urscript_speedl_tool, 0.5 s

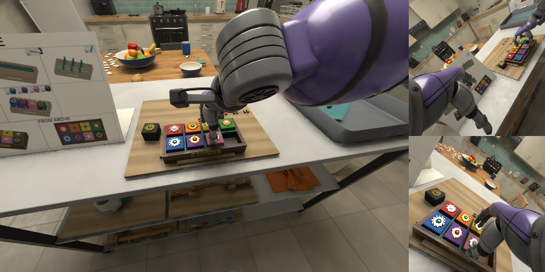R 13 244 263, -2 100 2, -18 -3 98, 63, tips 15 7 125, 23 85 126, 6 85 126, -10 41 60. L -398 56 91, 1 100 0, -26 0 -97, 96, tips 15 12 123, 21 -106 124, 4 -106 125, -13 -107 122. Base. Head -10 46. Camera 331, 0 72 69, 100 0 0

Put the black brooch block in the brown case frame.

speedl(in_tool([0.195, 0.086, -0.001, 0.03, -0.02, 0.18]), a=5) # right
rq_move(82) # right
set_thumb([0.000, 0.002, 0.000]) # right
set_index([0.000, 0.000, 0.000]) # right
set_middle([0.000, 0.000, 0.000]) # right
set_ring([0.000, 0.000, 0.008]) # right
speedl(in_tool([0.000, 0.000, 0.000, 0.00, 0.00, 0.00]), a=5) # left
rq_move(0) # left
set_thumb([0.000, 0.000, 0.000]) # left
set_index([0.000, 0.000, 0.000]) # left
set_middle([0.000, 0.000, 0.000]) # left
set_ring([0.000, 0.000, 0.000]) # left
set_base([0.000, 0.000, 0.000])
set_head([0.00, 0.00])
